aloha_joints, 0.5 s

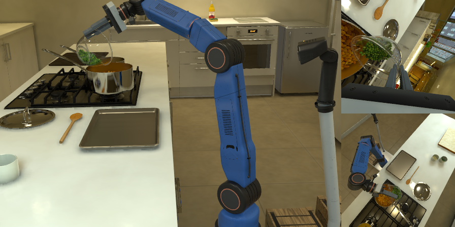R joints 43 4 69 52 71 14, 902 -388 307, 86 21 -46, 35 40 84, 11. Camera 573 1334 546, -2 -94 -34, -100 2 -2
[0.756, 0.078, 1.197, 0.905, 1.234, 0.241, 0.09]

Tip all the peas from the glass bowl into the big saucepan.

[0.870, 0.057, 1.314, 1.186, 1.237, 0.147, 0.01]
